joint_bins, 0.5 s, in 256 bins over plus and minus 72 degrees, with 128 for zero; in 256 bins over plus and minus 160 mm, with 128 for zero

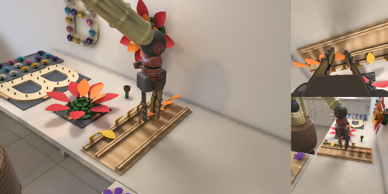R joints 15 13 45 71 5 47 75, 648 -144 78, 8 4 -100, -100 6 -8, 34. Torso joints 216. Base. Camera 53 -737 647, 59 62 -51, 74 -66 6

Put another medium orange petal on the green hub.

122 110 126 140 125 134 147 65 128 128 128 128
